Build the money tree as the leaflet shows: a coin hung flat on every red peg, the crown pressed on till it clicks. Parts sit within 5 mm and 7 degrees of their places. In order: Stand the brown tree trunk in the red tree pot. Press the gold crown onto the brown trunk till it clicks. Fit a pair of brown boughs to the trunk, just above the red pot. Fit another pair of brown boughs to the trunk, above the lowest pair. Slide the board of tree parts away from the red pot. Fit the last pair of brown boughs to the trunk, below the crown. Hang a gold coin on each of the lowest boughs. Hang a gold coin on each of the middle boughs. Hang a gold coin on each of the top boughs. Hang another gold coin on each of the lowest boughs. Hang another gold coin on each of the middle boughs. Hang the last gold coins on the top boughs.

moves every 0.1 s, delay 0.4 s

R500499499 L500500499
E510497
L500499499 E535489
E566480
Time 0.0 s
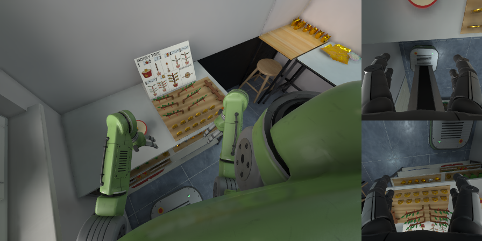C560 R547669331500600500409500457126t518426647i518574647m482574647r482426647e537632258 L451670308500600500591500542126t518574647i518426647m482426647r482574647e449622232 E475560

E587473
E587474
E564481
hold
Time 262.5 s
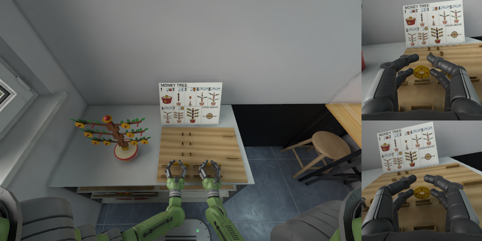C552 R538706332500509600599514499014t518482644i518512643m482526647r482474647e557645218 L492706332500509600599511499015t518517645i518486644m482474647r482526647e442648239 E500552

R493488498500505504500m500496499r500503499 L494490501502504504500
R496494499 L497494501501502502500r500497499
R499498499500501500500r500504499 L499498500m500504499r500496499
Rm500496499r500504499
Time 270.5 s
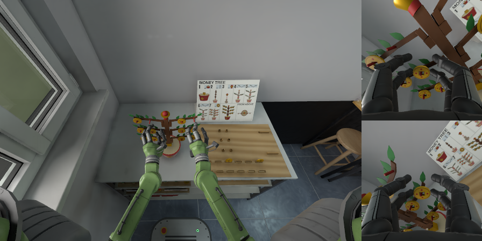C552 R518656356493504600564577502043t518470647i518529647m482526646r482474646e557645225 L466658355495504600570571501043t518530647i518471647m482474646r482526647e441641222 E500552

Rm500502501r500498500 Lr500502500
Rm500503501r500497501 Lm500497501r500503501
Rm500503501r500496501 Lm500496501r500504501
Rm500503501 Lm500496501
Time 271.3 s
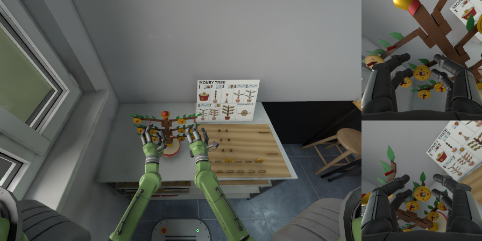C552 R518656356493504600564577502048t518468647i518532647m482530646r482469646e557645225 L466658355495504600570571501048t518532647i518468647m482469646r482530646e441641222 E500552

R497502486503502499500t500505500i500495500m500495500r500504500 L497503485503501499500t500495500i500505500m500505500r500494500
R496502494504502499500t500505500i500495500m500495500r500504500 L496504493503500499500t500495500i500505500m500506500r500494500
R496504498503501499500t500505500i500495500m500495500r500504500 L497504498503500499500t500495500i500505500m500505500r500495500
R496505499503501499500t500505500i500495500m500495500r500504500 L497504499503501499500t500495500i500505500m500505500r500494500
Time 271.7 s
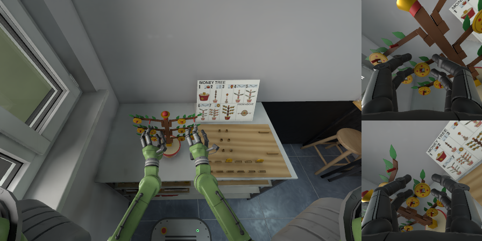C552 R518656351493503600564577502040t518472647i518528647m482527647r482472646e558644222 L466658351495503600570571501040t518528647i518472647m482472647r482528647e439640220 E500552

R496505499503501499500t500505500i500495500m500495500r500504500 L497504499502501499500t500495500i500505500m500505500r500494500
R496503499503501499500t500505500i500495500m500495500r500504500 L497503499502501498500t500495500i500505500m500505500r500494500
R497502499502501499500t500505500i500495500m500495500r500504500 L498503499502501499500t500495500i500505500m500505500r500494500
R497502500502501500500t500505500i500495500m500495500r500504500 L498503500502501499500t500495500i500505500m500505500r500494500
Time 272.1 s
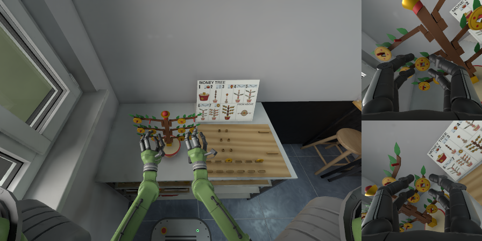C552 R516657349495499600566575504028t518478647i518522647m482522647r482476646e561645223 L464660348496499600572570504028t518522647i518478647m482478647r482522647e438641217 E500552

R498501501502501500500t500505500i500494500m500495500r500504500 L498502501t500495500i500505500m500505500r500494500
R498502501t500505500i500494500m500495500r500504500 L498502501501500499500t500495500i500505500m500506500
R499502502501501499500m500496500r500504500 L499501502t500499499i500502499m500502499r500498499
R499501502r500504501 L499500502501500500500t500493497i500511496m500511496r500489495
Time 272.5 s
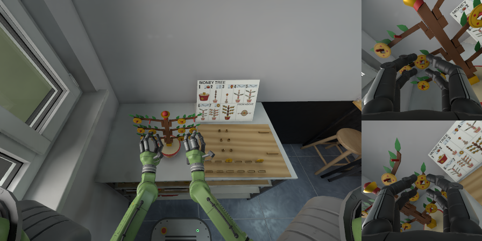C552 R515659349497495600567574506016t518485647i518516647m482516647r482481646e560645225 L463661348497496600573568505016t518515647i518484647m482483647r482515647e439642216 E500552

R499500502r500504500 L500500502t500499500i500502500m500502500r500499500
R500500502i500499500r500502500 L500500502t500496499i500506498m500507498r500493498
R501500503r500503500 L500500503t500490496i500514494m500515493r500485493
R500500504 L500500504t500502501i500498501m500498501r500503501
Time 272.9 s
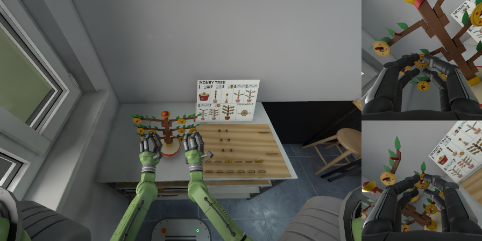C552 R514659350498493600567574507004t518490647i518510647m482511647r482486646e560646226 L462662349498495600574567505006t518510646i518489646m482489646r482509646e440642216 E500552

R500500505 L500500505
R500500505 L500500505
R500500505 L500500505
R500500504 L500500504
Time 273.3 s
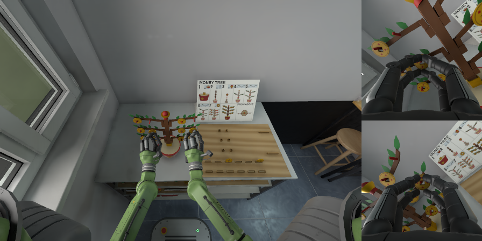C552 R514660351498493600567574507003t518491647i518509647m482510647r482489647e559646227 L462662350498494600574567506000t518506645i518494645m482493645r482505645e441643218 E500552

hold
R500500493 L500499493
R501500480 L500499481
R498501476 L498502476
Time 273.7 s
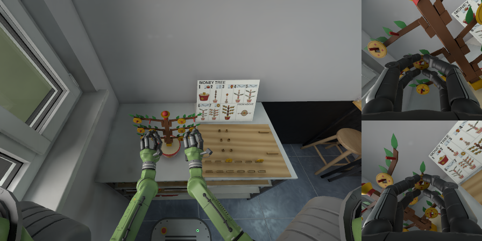C552 R514660354498493600567574507003t518491647i518509647m482510647r482490647e557647229 L462662352498494600574567506003t518510646i518491646m482491647r482509646e442643219 E500552

R493505483 L495506482
R490508492 L492510491
R489510497 L490512497
R491508500 L492509500
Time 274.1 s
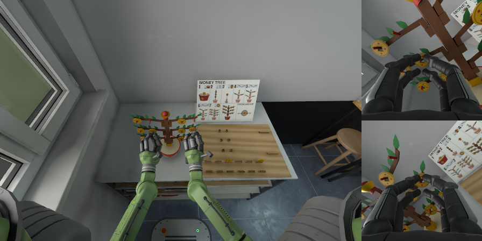C552 R514660349498493600567574506003t518491647i518509647m482510647r482490647e559646227 L462662348498494600574567505003t518510646i518491646m482490647r482509646e440643217 E500552

L496504501
R499501500 L499501500
hold
hold
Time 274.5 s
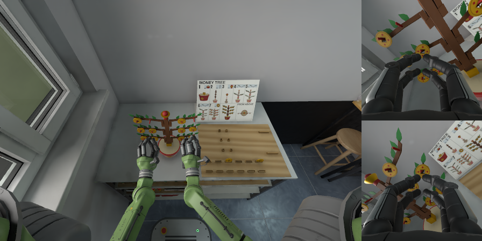C552 R510664346498493600567574507003t518491647i518509647m482510647r482490647e561646228 L459666345498494600574567506003t518510646i518491646m482490647r482509646e440642213 E500552

hold
R505505496499500498500t500497500i500503500m500502500r500498500 L505505496499500497500t500503500i500497500m500497500r500504500
R510512492498500494500t500492500i500509500m500508500r500492500 L511511492499501493500t500509500i500491500m500491500r500509500
R517520487498501489500t500487500i500514500m500513500r500487500 L519518488498501489500t500513500i500486500m500486500r500514500
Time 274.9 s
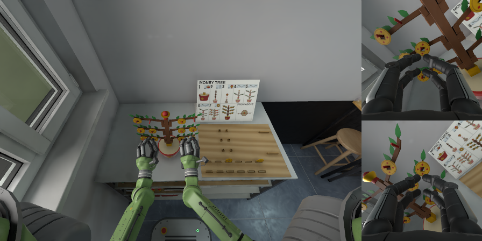C552 R509664346498493600567574506003t518491647i518509647m482510647r482490647e560646229 L458667345498494600574567506003t518510646i518491646m482490647r482509646e441642213 E500552

R523528482497501485500t500484500i500517500m500517500r500483500 L527525484497501485500t500516500i500483500m500483500r500517500
R530536476496501481500t500487500i500514500m500514500r500486500 L534533479496501480500t500513500i500486500m500486500r500514500
R534542473495501478500t500492500m500509500r500491500 L539539475496501477500
R536543472495500477500 L541541474495501476500
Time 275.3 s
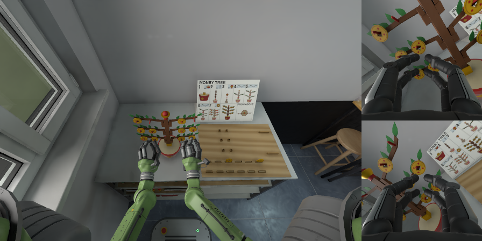C552 R512668344498495600572570505013t518485647i518514647m482514647r482486647e562646227 L461670342498495600578562505014t518516646i518486646m482485647r482514646e439642213 E500552

R535542473495499477500 L540540475495501477500m500499500
R530537476496499480500 L535535479495500480500
R525531481497500484500 L529528483496500483500
R517522486498500489500 L521520488497500488500
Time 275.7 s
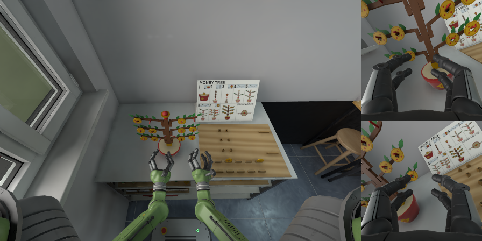C552 R525684334499502600589546501044t518470647i518530647m482530647r482470647e566644220 L476685333499501600593536501044t518531647i518470646m482470647r482530647e431644222 E500552

R511513491498500493500 L513513493498500492500
R505506496 L506506497498500496500
hold
hold
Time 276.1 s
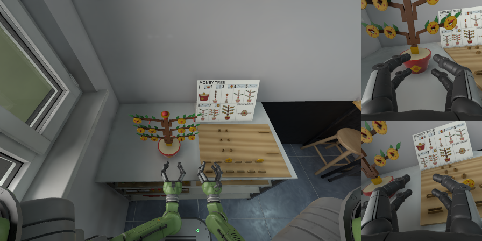C552 R536698325499507600597522500045t518469647i518531647m482530647r482470647e565642212 L488698325500507600599512499046t518531647i518469646m482469647r482531646e434647235 E500552

R500500500
hold
hold
hold
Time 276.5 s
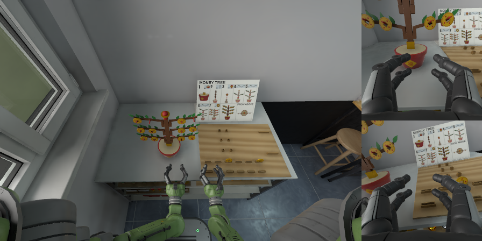C552 R539701323499509600599516499045t518469647i518531647m482530647r482470647e563641211 L492702323500509600600504499046t518531647i518469646m482469647r482531646e437648238 E500552

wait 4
B500498500
B501491500
L500500500 B502481500
B502471500
B503463500
